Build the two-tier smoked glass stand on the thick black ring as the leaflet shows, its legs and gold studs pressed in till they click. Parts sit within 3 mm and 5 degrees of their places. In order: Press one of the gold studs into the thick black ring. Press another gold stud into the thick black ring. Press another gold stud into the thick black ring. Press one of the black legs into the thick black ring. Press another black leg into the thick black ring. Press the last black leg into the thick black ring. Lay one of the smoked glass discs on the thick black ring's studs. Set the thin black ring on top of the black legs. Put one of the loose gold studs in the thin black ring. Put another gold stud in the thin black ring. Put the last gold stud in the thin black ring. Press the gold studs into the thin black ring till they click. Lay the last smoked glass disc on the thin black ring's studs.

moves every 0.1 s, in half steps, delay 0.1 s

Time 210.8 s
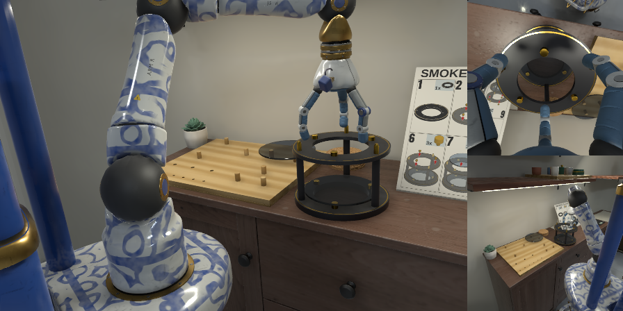C519 R553567458500600500449500586117t500433647i557533646m442533646e471502456

R506500517500538500500
R508500517500540500500e507522529
R508500517500540500500
R506502517500538500500
R506502515500538500500
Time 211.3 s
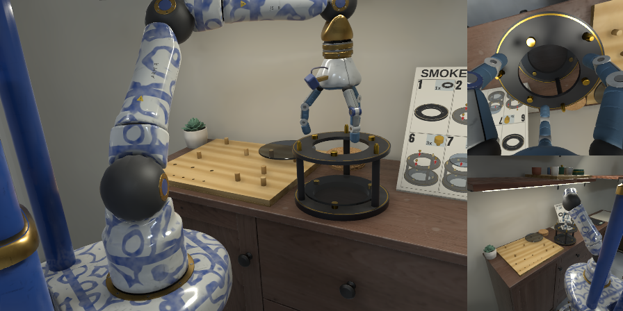C519 R554567462500600500479500598117t500433647i558533646m442533646e473506461

R506504515502538500500
R507506513502538500500
R503506508500538500500
R502506504500540500500
R500504502500540500500
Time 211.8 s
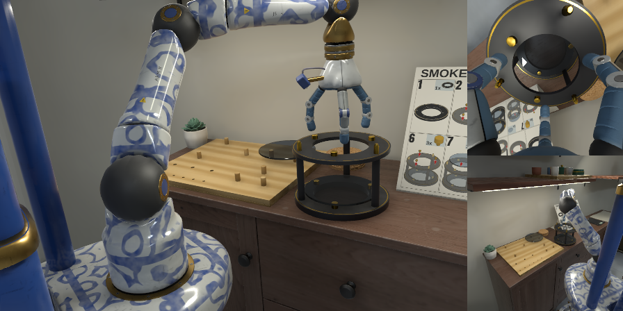C519 R556569466500600500514500599117t500433647i558533646m442533646e474510466

R500504500500536500500
R500502500500522500500
hold
hold
R500506500
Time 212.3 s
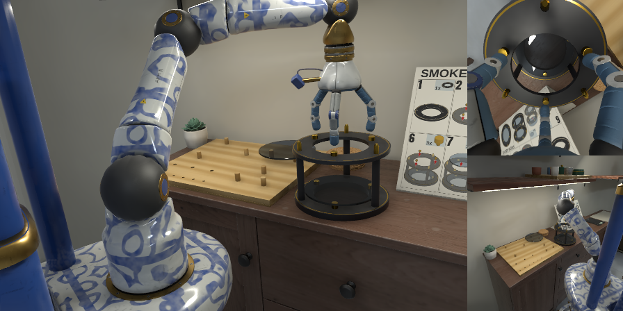C519 R556570466500600500538500592117t500433647i558533646m442533646e474513468

R500512502500498500500
R500512502
R500508500
R500508498
R500512500498500498500e497510510
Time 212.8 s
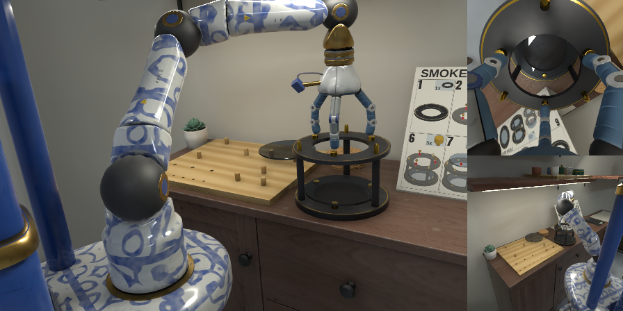C519 R556572466500600500537500593117t500433647i558533646m442533646e474513469

R500514500496500498500
R500516500494500495500
R500522500491500493500i500500501
R500526500491500493500
R502528500491500493500
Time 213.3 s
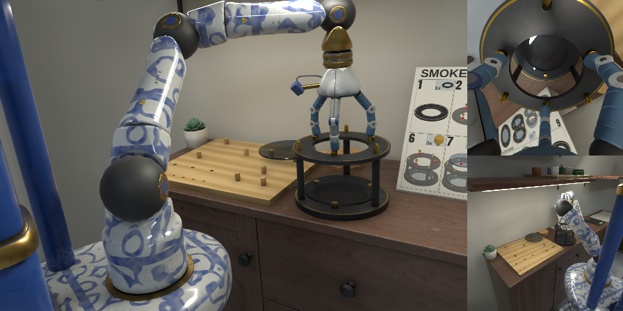C519 R556573466502600498537501593118t500434647i558535645m442533646e473514470

R502530502491500493500i499498503
Rt500498500i499497504
R502530502491498493500
hold
Ri498496504
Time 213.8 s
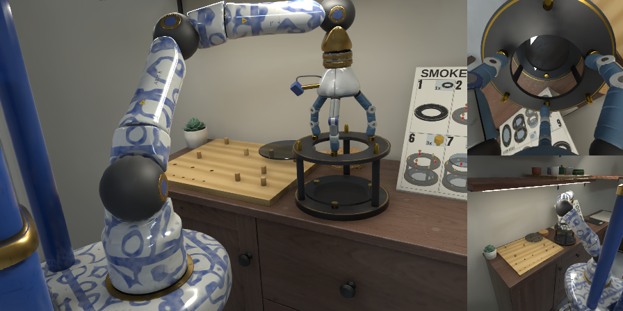C519 R556573465502600498538501593119t500433647i559536645m442533646e474514470

Ri498495504
R502530504i498495504
R502522504494498495500t500499500i498494504m499501500
R499512506498498500500
R499502506498500500500i498494503
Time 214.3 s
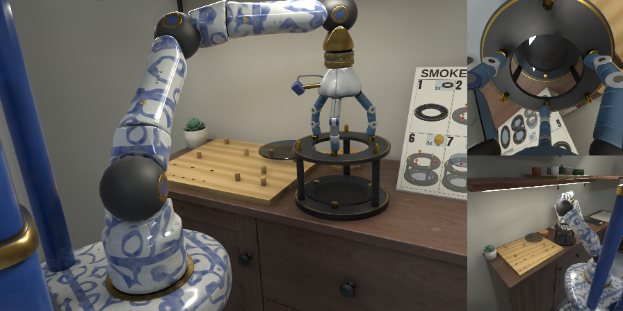C519 R556573466500600500537500593119t500432646i558534648m442533646e475514469

R500494504498500500500m500501501
R500494502498498498500t500501500
R500498500i500500499m501500500
R500506500i501503498
R500510500500500498500i501504497
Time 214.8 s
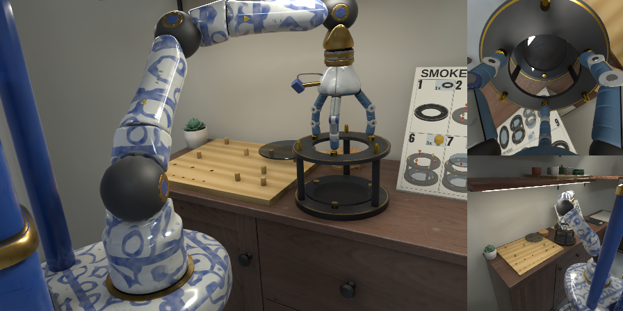C519 R556572466500600500537500593116t500433646i556530649m442534647e474513469

R500514500504500498500
R500518502506500497500i501504498
R500522502508500497500i501502499
R500526502510500497500i501501500
R502528502512502497500t500502501
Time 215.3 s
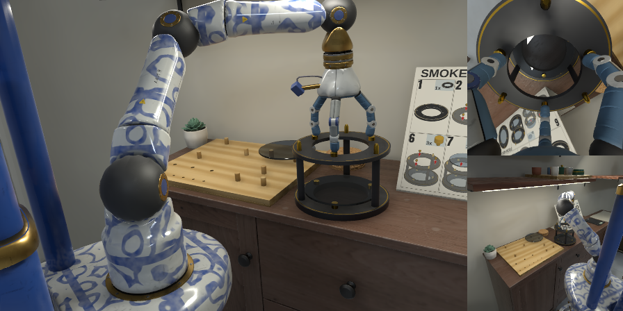C519 R556573466502600502537498593118t500432645i558533646m442534646e474513469

R502530502512502497500t500502502
hold
R500530502513500495500
Rt500502503m500499501
Rt500502503
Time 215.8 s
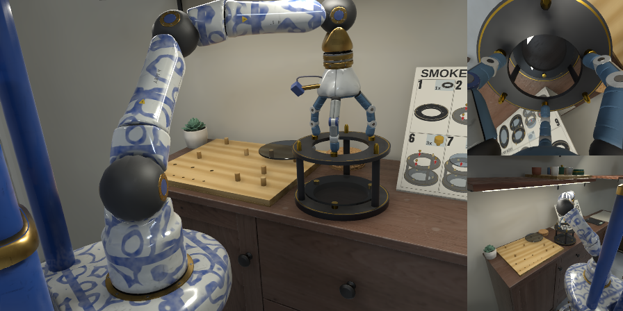C519 R556573466502600502537498593118t500433646i558534646m442534646e474513469

R502530504t500502503
R502530504m500499500
R502522502508500499500
R500512502502502500500
R500502500502502500500t500502501
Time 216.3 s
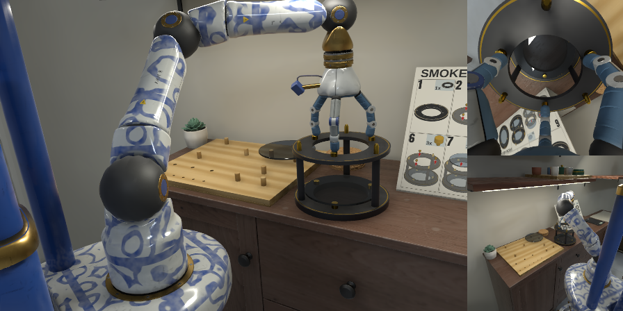C519 R556573466501600499537501593118t500433648i558534646m442534646e474514469

R500494500502500500500
R500494500502500500500
R500498500t500499499
R500506500t500498498
R500510500500500502500
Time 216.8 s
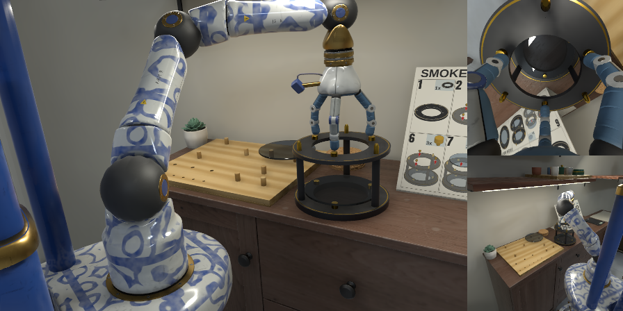C519 R556572466500600500537500593117t500434648i558534647m442533647e474513469

R500512500500500504500t500499499
R500516500499500508500
R500522500499500512500
R500526500498500514500i500499500
R500528502498500514500
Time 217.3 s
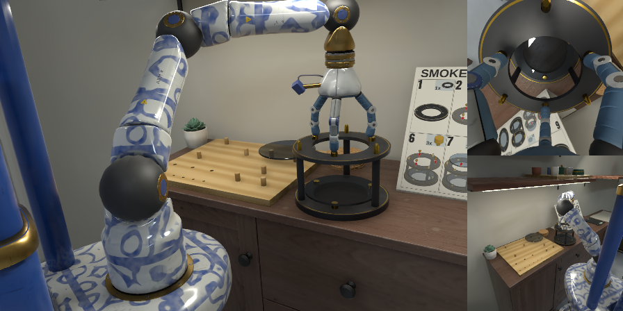C519 R555573466498600500537501593119t500433647i558535647m441534645e475514469

R500528502496500514500m502499503
Rm502498503
hold
Ri500498500m503498504
hold
hold
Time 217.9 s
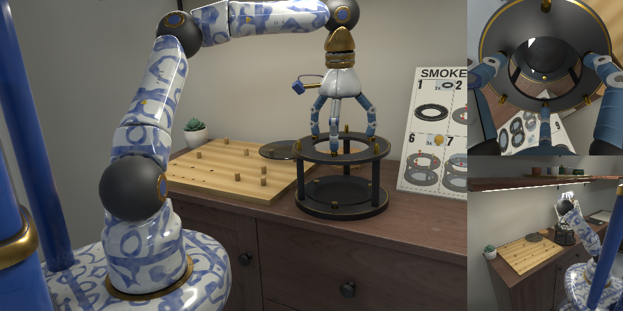C519 R555573466498600500537501593120t500433646i558534646m441534645e476514469

R500520500499500508500m503497504
R502510500500500502500i499498501e501508506
R502500502500500502500
R502490502500500502500i499500501
R495476510i499501500
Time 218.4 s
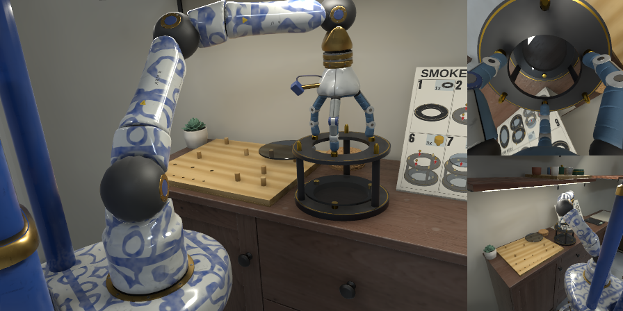C519 R556573466502600500537499593117t500433646i558532647m443532649e474514469

R487466523m499501499
R480476558m498502498
R470492589
R466500607500498502500m499501498
R464502609500494502500
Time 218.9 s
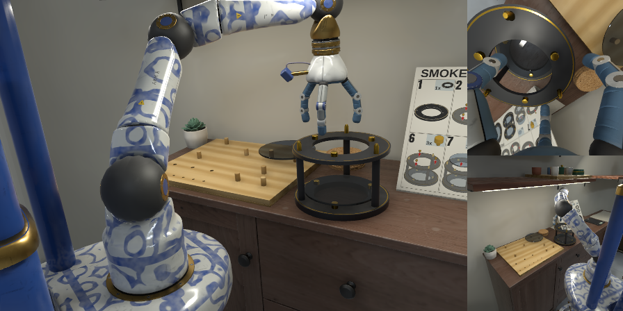C519 R550567483500600500537500593118t500433647i558533647m442533647e470515471

R466500609502490500500
R464500609502484500500
R466500609502482500500e501528524
R466502609502482500500
R466502609502482500500
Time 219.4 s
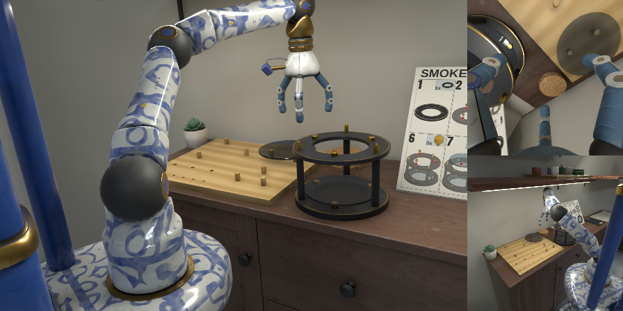C519 R540567512501600499524501597118t500433647i558533647m442533647e469522477

R467508603502482502500
R472536591502482502500
R478564574504484500500
R487582547504486500500
R494586521502488500500
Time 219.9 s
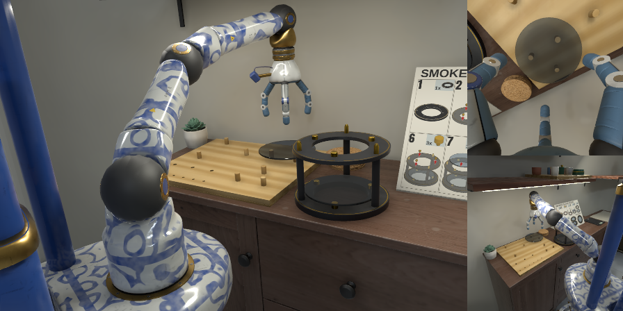C519 R533579533500600500509500600118t500433647i558533647m442533647e472531483

R499572506502492500500
R500552502
R500526500
hold
R500500498
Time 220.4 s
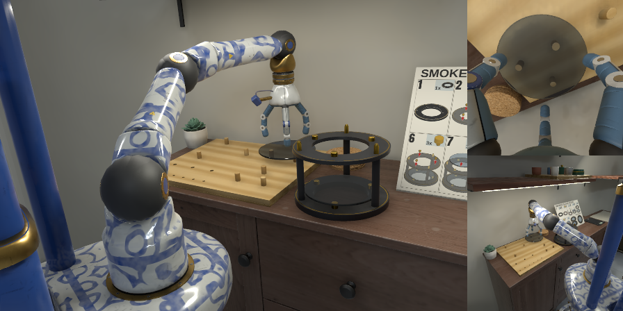C519 R533591534499600500506500600118t500433647i558533647m442533647e469535485

hold
Ri501500500
Rt500493499i506504499m494504499
Rt500479494i519511495m481511495
Rt500467487i530518487m469518487
Rt500468484i532518483m468518483
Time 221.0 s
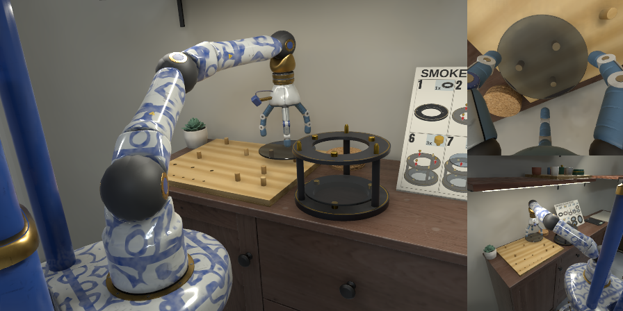C519 R533591534500600500506500600142t500414642i573542643m426543643e469535485

Rt500477485
hold
hold
hold
R500522496t500503502i498499501m502499501
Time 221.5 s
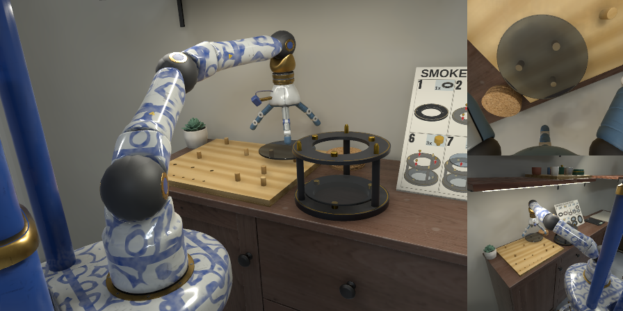C519 R533591534500600500506500600142t500392627i595555629m405555629e469535485

R501542492t500509508i492496505m508496505
R501546494t500513511i489494508m511494508
R500538496t500511509i489494508m511494508
R500530498t500504502i494497504m506496504
R500520500t500501501i501500499m500500499
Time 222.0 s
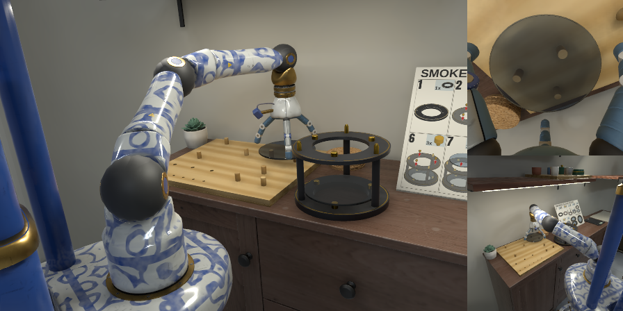C519 R533600533499600501506499600142t500404638i584549637m416549637e467537487

R500512500t500503503i498499502m502499502
R500506500t500502503i496498504m503498503
Rt500505503i495497504m503498503
Rt500506504i494496505m505497504
Rt500506503i493496504m505498503
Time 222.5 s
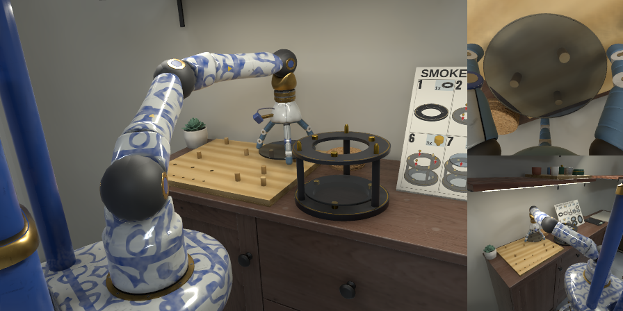C519 R533603533499600500506500600142t500407640i580547640m419547640e466538487

Rm504498503
Rt500499499i499499500m504498503
Rm503498503
Rt500503501i494496503m505497502
Rt500513505i481489508m517490506
Rt500522507i469483510m529483508
Rt500523507i467481509m531482508
R500498500t500523507
